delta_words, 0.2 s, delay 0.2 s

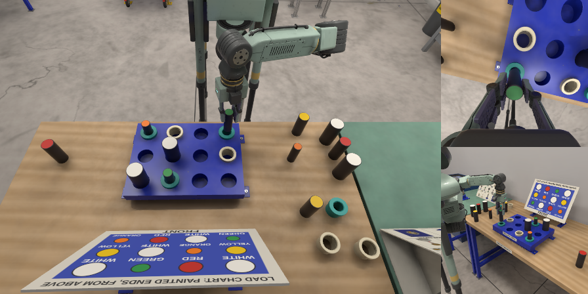R 46 602 514, 0 100 -1, -96 0 -28, 29. Base. Camera 770, 3 84 54, 100 -3 0

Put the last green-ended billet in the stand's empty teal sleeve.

R left 3 down 6 away 4 tipaway 0 close 10 B500500500
